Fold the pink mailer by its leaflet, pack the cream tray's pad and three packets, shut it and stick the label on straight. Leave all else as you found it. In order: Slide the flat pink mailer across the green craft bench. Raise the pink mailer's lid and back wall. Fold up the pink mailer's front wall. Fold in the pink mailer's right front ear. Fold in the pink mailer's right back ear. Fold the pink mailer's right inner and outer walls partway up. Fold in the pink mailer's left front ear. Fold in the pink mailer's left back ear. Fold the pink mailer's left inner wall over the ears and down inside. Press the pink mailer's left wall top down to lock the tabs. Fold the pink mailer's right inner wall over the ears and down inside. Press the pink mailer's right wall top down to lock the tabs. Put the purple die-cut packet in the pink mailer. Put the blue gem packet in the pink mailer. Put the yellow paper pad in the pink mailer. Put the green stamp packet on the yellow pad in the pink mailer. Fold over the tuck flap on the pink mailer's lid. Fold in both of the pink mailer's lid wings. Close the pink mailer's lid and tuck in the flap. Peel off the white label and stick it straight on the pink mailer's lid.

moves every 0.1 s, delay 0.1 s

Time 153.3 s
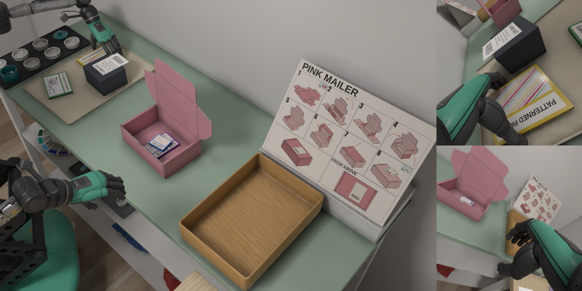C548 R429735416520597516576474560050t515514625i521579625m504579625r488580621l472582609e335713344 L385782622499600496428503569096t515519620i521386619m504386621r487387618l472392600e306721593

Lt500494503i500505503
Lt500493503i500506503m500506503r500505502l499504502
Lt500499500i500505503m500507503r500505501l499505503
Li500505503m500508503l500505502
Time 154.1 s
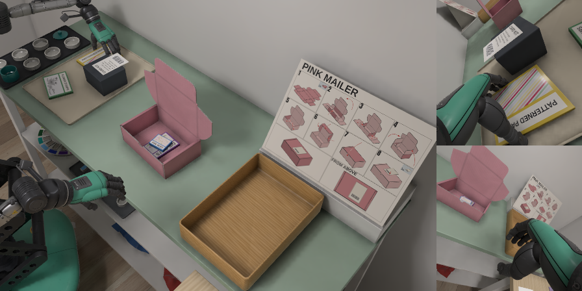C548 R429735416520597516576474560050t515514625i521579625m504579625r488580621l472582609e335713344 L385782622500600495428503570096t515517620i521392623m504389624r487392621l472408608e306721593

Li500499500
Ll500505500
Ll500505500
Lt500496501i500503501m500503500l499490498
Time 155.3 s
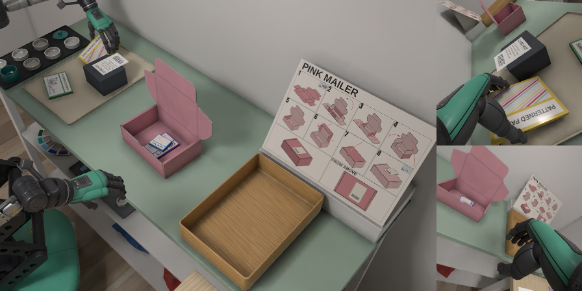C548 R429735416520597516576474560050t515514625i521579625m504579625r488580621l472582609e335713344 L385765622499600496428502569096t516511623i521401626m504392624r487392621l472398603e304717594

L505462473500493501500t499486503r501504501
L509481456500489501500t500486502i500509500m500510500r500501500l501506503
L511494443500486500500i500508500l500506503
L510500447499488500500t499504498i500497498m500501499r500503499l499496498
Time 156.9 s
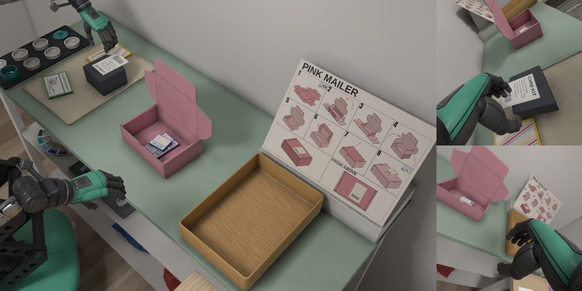C548 R429735416520597516576474560050t515514625i521579625m504579625r488580621l472582609e335713344 L390752598500600496416502554056t515488624i521415626m504419625r488413621l473407607e291711595

Lt500497500i500504500m500505500r500505500l500509502
Lt500497500i500504500m500505500r500505500l500510502
Lt500497500i500504500m500505500r500505500l500506500
Lt500497500i500505500m500505500r500505500l500503500
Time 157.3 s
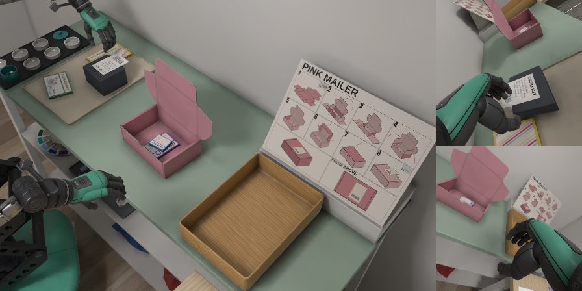C548 R429735416520597516576474560050t515514625i521579625m504579625r488580621l472582609e335713344 L390752598500600496416502554046t515484624i521420626m504426625r488420621l473417610e291711595

Lt500497500i500505500m500505500r500505500l500504500
Lt500497500i500506500m500505500r500505500l500505500
Lt500496500i500506500m500505500r500505500
Lt500496500i500506500m500505500r500505500l500504500
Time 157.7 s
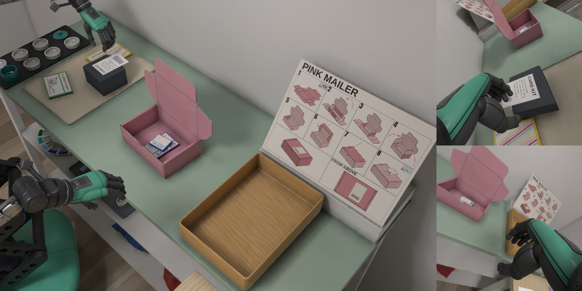C548 R429735416520597516576474560050t515514625i521579625m504579625r488580621l472582609e335713344 L390752598500600496416502554037t515481624i521426626m504432625r488425621l473421609e291711595

Lt500496500i500506500m500505500r499505500l500504500
Lt500496500i500507500m500505500r499505500l500504500
Lt500496500i500507500m500505500r500505500l500504500
Lt500496500i500507500m500506500r500505500l500504500
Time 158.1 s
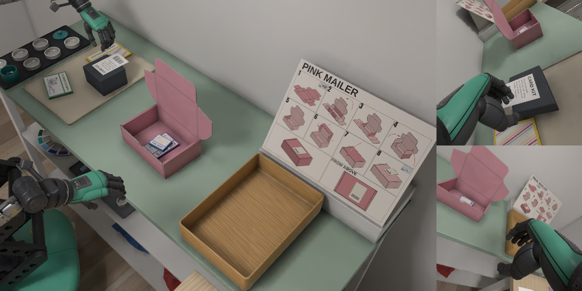C548 R429735416520597516576474560050t515514625i521579625m504579625r488580621l472582609e335713344 L390752598500600496416502554025t515477624i521434626m504438626r487431621l473426609e291711595

Lt500496500i500507500m500506500r500505500l500505500
Lt500495500i500507500m500506500r500505500l500505500
Lt500495500i500507500m500506500r500505500l500505500
Lt500495500i500507500m500505500r500505500l500505500
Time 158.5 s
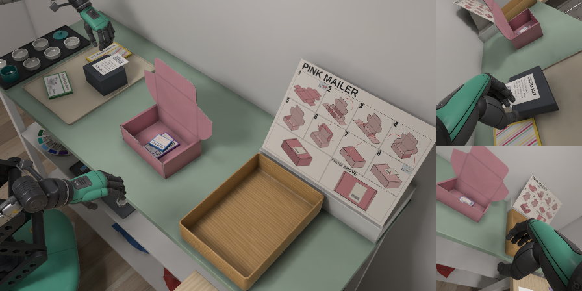C548 R429735416520597516576474560050t515514625i521579625m504579625r488580621l472582609e335713344 L390752598500600496416502554011t515471624i521443626m504446626r487438621l473432609e291711595

Lt500495500i500507499r500505500l500505500
Lt500495500i500505499r500505500l500505500
L500500503500501500500t500498500i500493499m500491499r500498500l500502500
L500503516500504500500t500506500i500486500r500491500l500495500
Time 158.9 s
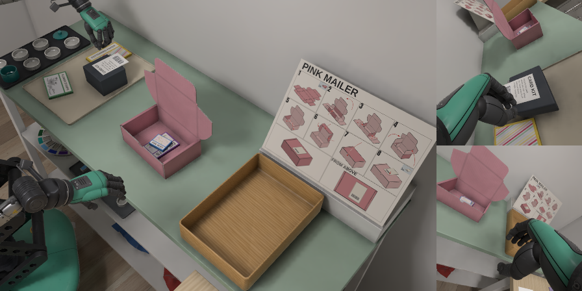C548 R429735416520597516576474560050t515514625i521579625m504579625r488580621l472582609e335713344 L390753598500600496416502554001t515466624i521450625m504449626r487443622l473437609e291711595

L499507530500507500500t500512500i500481500m500486500r500489500l500491500
L499509538500509500500t500517500i500481500m500486500r500487500l500489500
L500509539500510500500t500518500i500481500m500483500r500485500l500483500
L500509539501510500500t500518500i500481500m500482501r500480500l500480499
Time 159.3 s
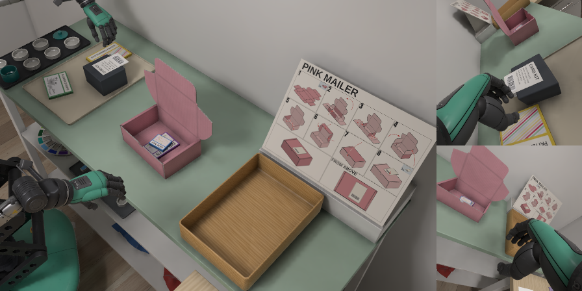C548 R429735416520597516576474560050t515514625i521579625m504579625r488580621l472582609e335713344 L389755610499600496422502562033t515479625i521428625m504432625r487430622l473427610e296713595

L500508535501509500500t500518500i500481500m500479501r501484501l500481498
L500504521t500518500i500482500m500481501r500484500l500485496
L500501507t500515500i500485500m500479500r500480500l500487494
Lt500518496i500483496m500480497r500482498l499485492
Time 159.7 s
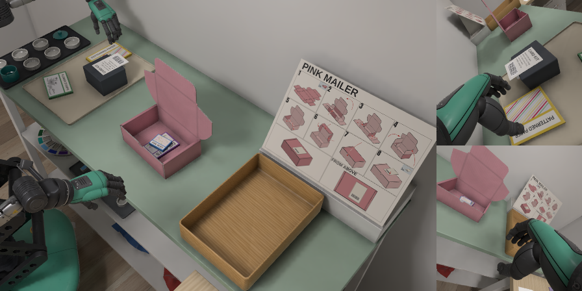C548 R429735416520597516576474560050t515514625i521579625m504579625r488580621l472582609e335713344 L390758621499600496428502569080t515501625i521404626m504408626r488408622l473404607e309715594

Lt500517494i500485494m500481495r500483496l500489493
L500500500500500500500t500513494i500491495m500488495r500489495l500492495
Li500493496r500492496
L500500500i500495497r500496498l499496498
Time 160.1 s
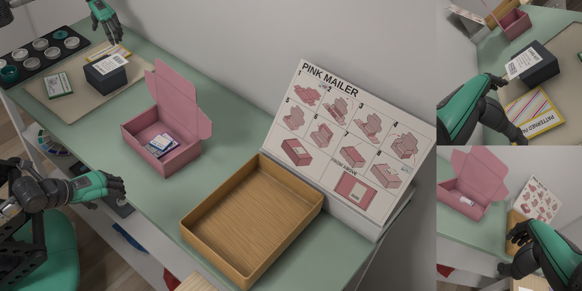C548 R429735416520597516576474560050t515514625i521579625m504579625r488580621l472582609e335713344 L390758621499600496428502569096t515521619i521391623m504386621r487387618l473393600e309715594

Li500495497l499496497
Li501495497
L499499500t500500499i501496497
L499499500t500499500i500496497
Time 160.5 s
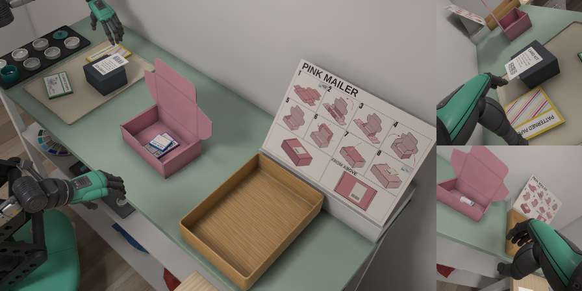C548 R429735416520597516576474560050t515514625i521579625m504579625r488580621l472582609e335713344 L389758621499600496428502569096t515521618i521390622m504386621r487385617l472389597e309715594

Li500496497
Li500496497
Li500496497
Li500496497
L499514500i500496497
L499536500500501500500i501496497
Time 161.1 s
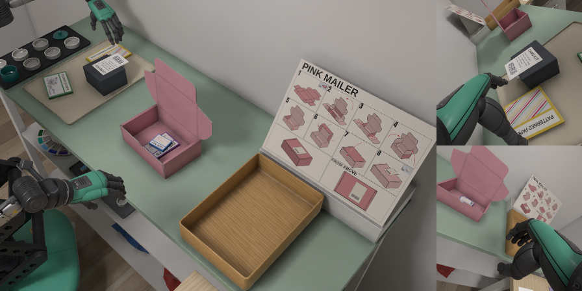C548 R429735416520597516576474560050t515514625i521579625m504579625r488580621l472582609e335713344 L389759621499600496428502569096t515520619i520390622m504386621r487385617l472389597e308715594

L499550501i501496497
L500550501500501500500i501496497e506513497
L500540501i500496497
L500528500i500496497
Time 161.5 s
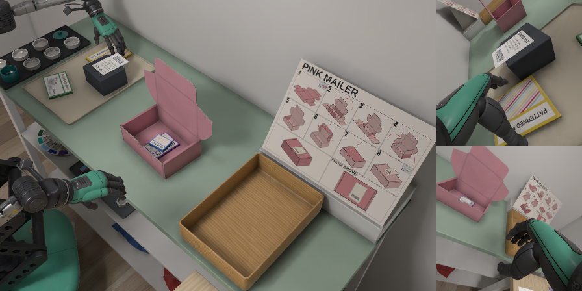C548 R429735416520597516576474560050t515514625i521579625m504579625r488580621l472582609e335713344 L389777622499600496429502570096t515520619i521390622m504386621r487385617l472389597e310720593

L499516499i500496497
Li500499498
Li500498497
Li500497497
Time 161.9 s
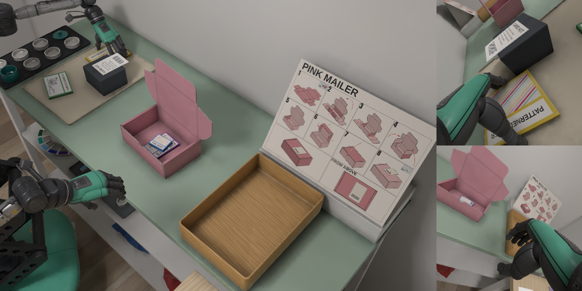C548 R429735416520597516576474560050t515514625i521579625m504579625r488580621l472582609e335713344 L389782622499600496429502570096t515520619i521390622m504386621r487385617l472389597e311722592

Li501495495
L500500500500500501500i500497498
L500498501499500502500i500498499
L500497500498500502500t500495503i500502502m500505503r500504503l500505503
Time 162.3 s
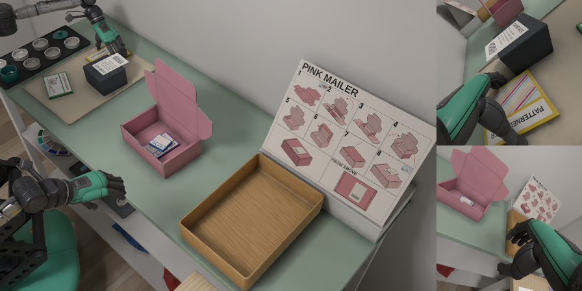C548 R429735416520597516576474560050t515514625i521579625m504579625r488580621l472582609e335713344 L389782622498600495429502570096t515520619i521385618m504385621r487385617l472389597e312722592

Li500503502
L500499500t500495503i500504503m500505503r500505503l500505504
Lt500495503i500504503m500505503r500506503l500504503
Lt500501499i500504503m500506502r500506502
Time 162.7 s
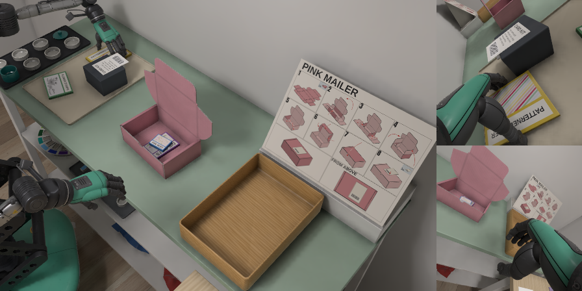C548 R429735416520597516576474560050t515514625i521579625m504579625r488580621l472582609e335713344 L389782622498600494429502570096t515516621i521388621m504389623r488390620l472393601e313722592

Li500507503m500506502r500505501l500504502
Li500507503m500507501r500500499l500502501
Li500506503r500499500
Li500499500l500499500
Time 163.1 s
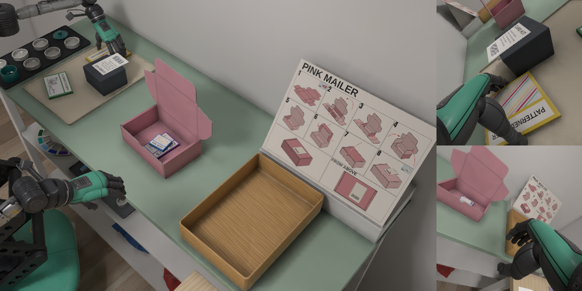C548 R429735416520597516576474560050t515514625i521579625m504579625r488580621l472582609e335713344 L389781621498600494429503570096t515518620i521394624m504393625r487393621l472398603e313722592

hold
Lr500499500
Ll500502501
Lt500497501i500503501m500499500r500501500
Lt500490503i500506502m500501500r500502501
Lt500484504i500509503m500503501r500503501
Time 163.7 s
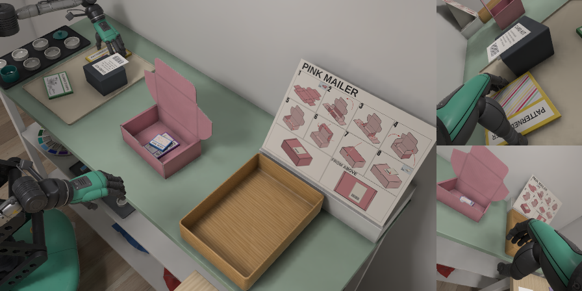C548 R429735416520597516576474560050t515514625i521579625m504579625r488580621l472582609e335713344 L389781622498600494429503570096t515518620i521393624m504394625r487392621l472398604e313722592

Lt500484504i500510503m500505501
L498497501i499512503m500507501r500503501
L496491502i499513504m500508501l500501501
L494483503m500507501
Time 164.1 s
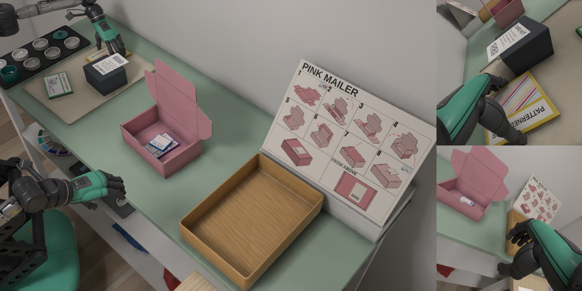C548 R429735416520597516576474560050t515514625i521579625m504579625r488580621l472582609e335713344 L388781622497600494429502570096t515514622i521394624m504394625r487394622l472399604e312722592

L493477502i500511503m500506501
L494474502
L495473502
L497480501
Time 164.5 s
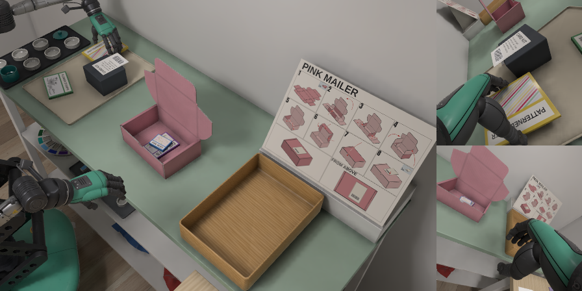C548 R429735416520597516576474560050t515514625i521579625m504579625r488580621l472582609e335713344 L386773623497600494429502570096t516515621i521395624m504395625r487394622l472400604e309719593

hold
L500497500
hold
hold
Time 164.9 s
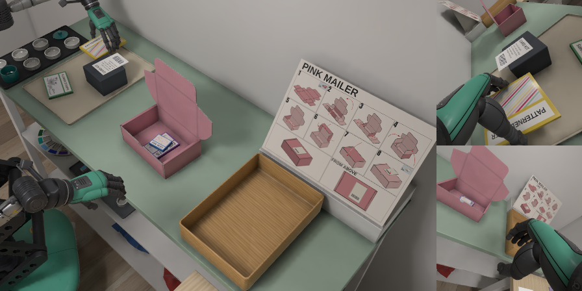C548 R429735416520597516576474560050t515514625i521579625m504579625r488580621l472582609e335713344 L386768623497600494429502570096t516515621i521395624m504395625r487394622l472400604e308718594

hold
L499480498t498485503m500504501
L499462496
L501456488501498500500
L503466477501495501500
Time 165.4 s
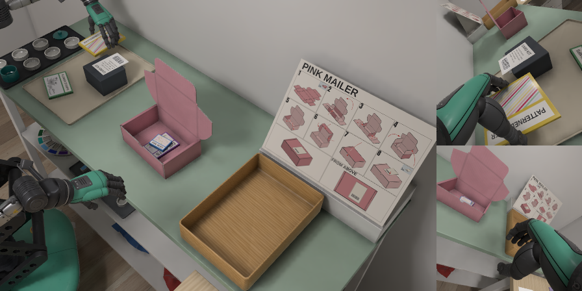C548 R429735416520597516576474560050t515514625i521579625m504579625r488580621l472582609e335713344 L385759622497600494429502570096t515515621i521395624m504395625r487394622l472400605e306715594

L507479463500491500500e472491503
L509491450500488500500e467492502
L510499441500486500500
L511502437500485499500
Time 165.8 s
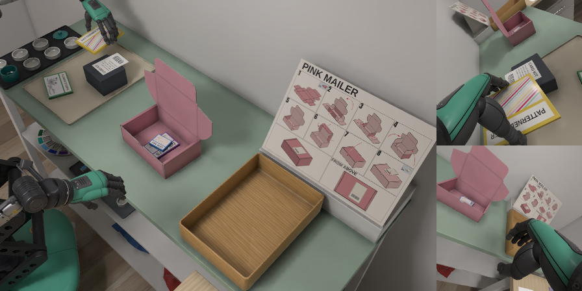C548 R429735416520597516576474560050t515514625i521579625m504579625r488580621l472582609e335713344 L388751609498600495421501562096t514515621i521396625m504394626r487394622l472400605e297712595

L512502437500485499500
L512502437500485499500t500486503m501505500
L512503437500485499500
L512503436500485499500
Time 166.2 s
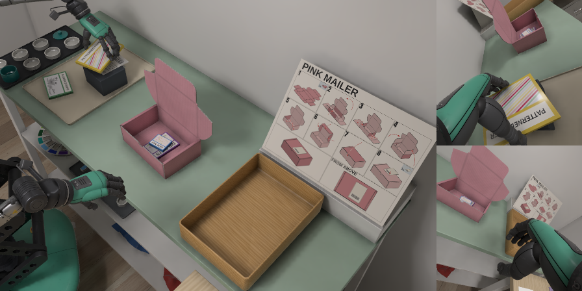C548 R429735416520597516576474560050t515514625i521579625m504579625r488580621l472582609e335713344 L393752584499600496410501544096t514515621i521396625m504395626r487394622l472400605e290711595

L513502437500485500500
L514501437500484500500e524503501
L517501440500482499500
L522501443501479499500
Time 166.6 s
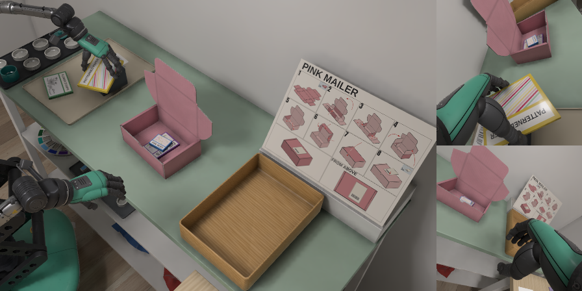C548 R429735416520597516576474560050t515514625i521579625m504579625r488580621l472582609e335713344 L398754558500600496403501524096t515515621i521396625m505395625r487394622l472400605e296712595

L530501447501476499500
L538501450500473498500t501486503i499508502m500505501
L543500453500470498500
L545501454501469498500e577504458
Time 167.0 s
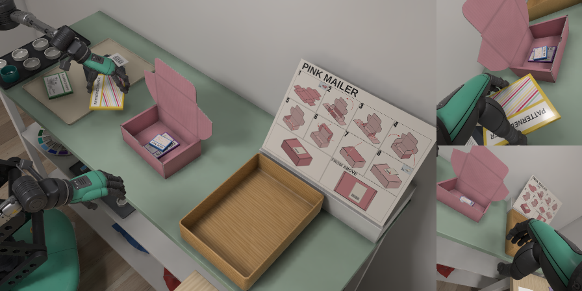C548 R429735416520597516576474560050t515514625i521579625m504579625r488580621l472582609e335713344 L412754533503600497401503486096t515515621i521396625m504395625r487394622l472400605e327717587

L545500454501469498500e574500447
L545500454501469498500e567499438
L545501456501472499500t500489502i500501500m500503500l500501501e557499433
L547502458501477499500t500486503i501505499m500509499l500504502e547496429
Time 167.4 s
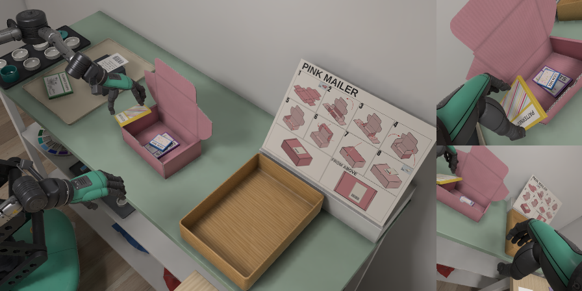C548 R429735416520597516576474560050t515514625i521579625m504579625r488580621l472582609e335713344 L428754517506600499413504451084t516503624i520407628m505399626r487396623l472400605e349717571

L550502461501485499500t499496500i501492498m499502499r500502499l500503502e536494430
L540501471500493500500t499501499m499504499l500505502
L520501487500498500500t499506498i500495498m500505500r500502499l500504502
Lt500500499i500501499m500505500r500504500l500505502
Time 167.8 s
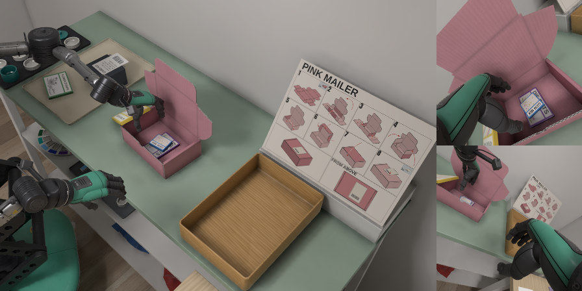C548 R429735416520597516576474560050t515514625i521579625m504579625r488580621l472582609e335713344 L447755501506600501427505432076t515495625i521403627m504404625r487398622l473405607e365715544

Lt500497499m500505500r500505500l500506501
Lt500496500i500503500m500505500r500505500l500505501
L500500500t500495500i500504500m500505500r500504500l500505500
Lt500495500m500505500r500505500l499504500
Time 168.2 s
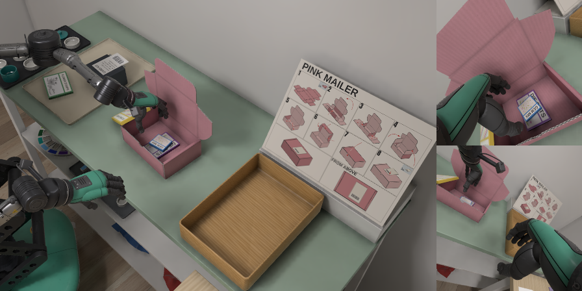C548 R429735416520597516576474560050t515514625i521579625m504579625r488580621l472582609e335713344 L448755501506600501427505432071t515494624i521405626m504411625r488403622l473413609e365715543

Lt500495500i500503500m500505500r500505500l500505500
Lt500496500i500504500m500505500r500505500l500505500
Lt500496500m500505500r500505500l500505500
Lt500496500i500504500m500505500r500505500l500505500
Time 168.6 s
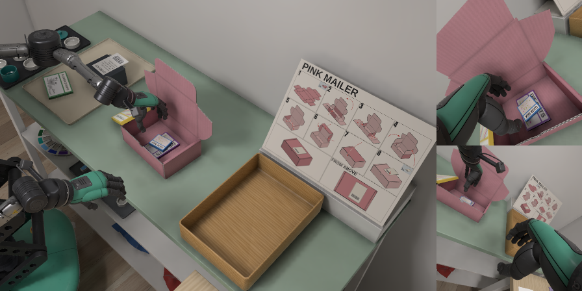C548 R429735416520597516576474560050t515514625i521579625m504579625r488580621l472582609e335713344 L448755501506600501427505432059t515488624i521411626m504418625r488409622l473419609e365715543

Lt500496500i500504500m500505500r500505500l500505500
Lt500497500i500504500m500505500r500505500l500505500
Lt500497500i500504500m500505500r500505500l500505500
Lt500497500i500504500m500505500r500505500l500505500
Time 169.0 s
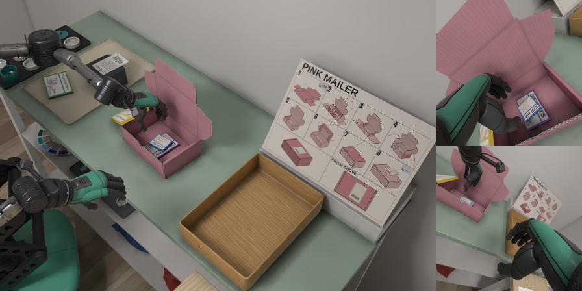C548 R429735416520597516576474560050t515514625i521579625m504579625r488580621l472582609e335713344 L448755501506600501427505432049t515484624i521415626m504424625r488415622l473426609e365715543

Lt500497500i500504500m500505500r500505500l500505500
Lt500497500i500504500m500505500r500505500l500505500
Lt500496500i500505500m500505500r500505500l500505500
Li500505500m500505500r500505500l500505500
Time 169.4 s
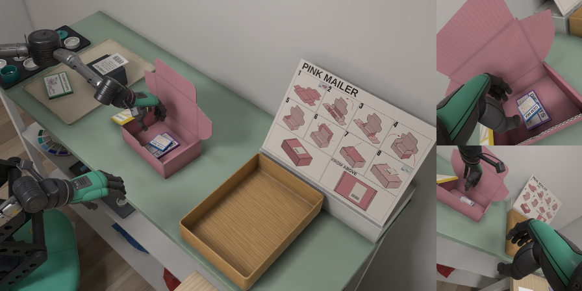C548 R429735416520597516576474560050t515514625i521579625m504579625r488580621l472582609e335713344 L448755501506600501427505432041t515481624i521420626m504430625r488421622l473432609e365715543

Lt500496500i500505500m500505500r500505500l500505500
Lt500496500i500506500m500505500r500505500l500505500
Lt500496500i500506500m500505500r500505500l500505500
Lt500496500i500506500m500505500r500505500l500505500
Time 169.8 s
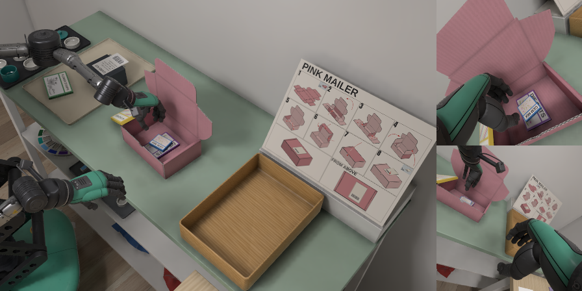C548 R429735416520597516576474560050t515514625i521579625m504579625r488580621l472582609e335713344 L448755501506600501427505432030t515476624i521427626m504436625r488428622l473438609e365715543

Lt500496500i500506500m500505500r500505500l500505500
Lt500496500i500506500m500505500r500505500l500505500
Lt500496500i500506500m500505500r500505500l500505500
Lt500495500i500506500m500505500r500505500l500504500
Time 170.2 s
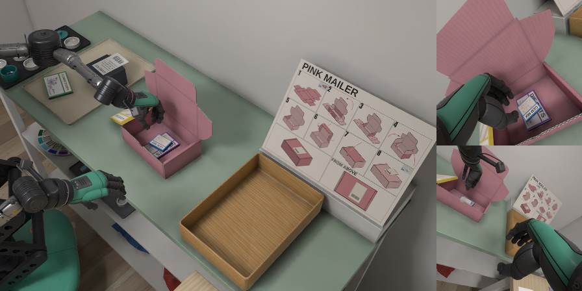C548 R429735416520597516576474560050t515514625i521579625m504579625r488580621l472582609e335713344 L448755501506600501427505432018t515472624i521434626m504442625r488434622l473444609e365715543

Lt500495500i500506500m500505500r500505500
Lt500495500i500506500m500505500r500505500
Lt500495500i500507500r500505500
Lt500495500i500507500r500505500
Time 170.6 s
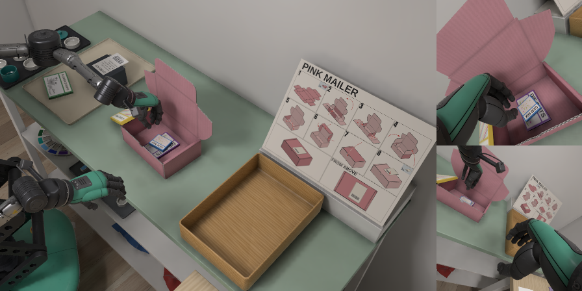C548 R429735416520597516576474560050t515514625i521579625m504579625r488580621l472582609e335713344 L448755501506600501427505432008t515467624i521441626m504447626r488439622l473447609e365715543

L498499502t499500500i500500499m500492500r500500499l500494500
L485494513494502497500t500507500i500491499m500486500r500493500l498487500
L469490527488505493500t500513500i500486500m500482501r500486500l500483500
L460492540485506489500t500517500i500485500m500483500r500483500l499484500
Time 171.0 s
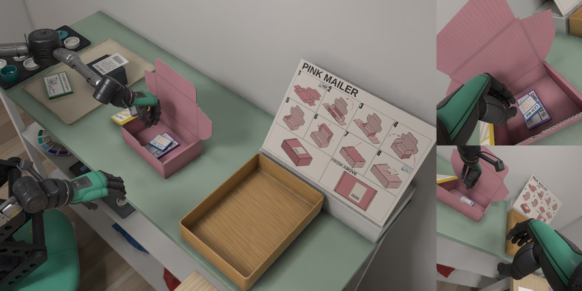C548 R429735416520597516576474560050t515514625i521579625m504579625r488580621l472582609e335713344 L447754502508600499426505433007t515465624i521443625m504443625r488441621l472442609e364716547

L459499544484506487500t500518500i500481500m500483500r500482500l500484500e444517574
L462508546484506485500t500519500i500480500m500486500r500487501l499480500e432518568
L465515547484506484500t500519500i500479500m500484500r500485501l500480498e421517560
L466519548484506483500t500519500i500481500m500482500r500482500l501483496e414513549
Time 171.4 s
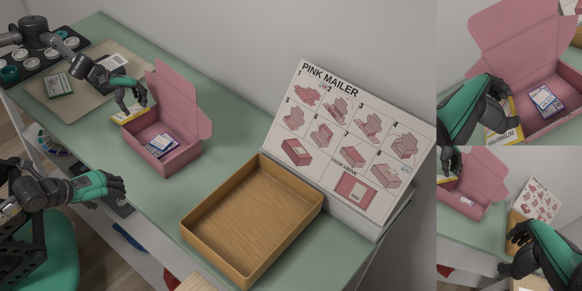C548 R429735416520597516576474560050t515514625i521579625m504579625r488580621l472582609e335713344 L430754520527593474421506439055t515489625i521417626m504420626r488418622l471415610e334725582

L468518546485506483500t500514500i500484500m500479500r500483499l502489495e414504537
L478512531490504489500t500517497i500483497m500479498r500482498l500487493
L490505513496502496500t500516495i500484494m500481495r500484496l499485491
Lt500514494i500490495m500488495r500486495l499485491
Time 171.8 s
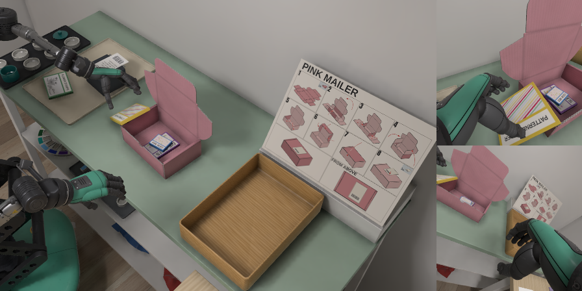C548 R429734417520597516576474560050t515514625i521579625m504579625r488580621l472582609e335713344 L419759535541580457418511443096t515510624i521395624m504395625r488396621l473400605e310725592

Li500493496
L500500500500500500500t500503498i501495497l500496497
Lt501501500i501495497
L500501500t500502499i500494496m500498499r500498499l500499499
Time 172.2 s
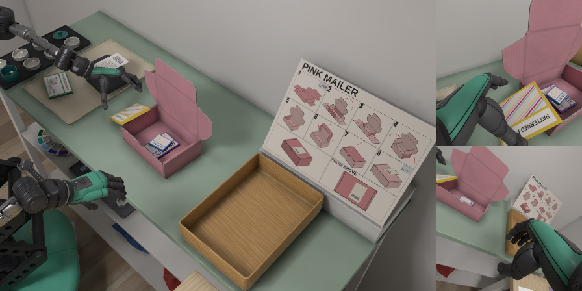C548 R429735416520597516576474560050t515514625i521579625m504579625r488580621l472582609e335713344 L420760535541580457418511443096t515520619i521391623m504386621r488386617l472388597e310725592

L503507497t500503498i500493495m500497498r500497499l500498498
L505515493i500493495
L506520492i500493496m500499499r500499499
L506519492i500494496
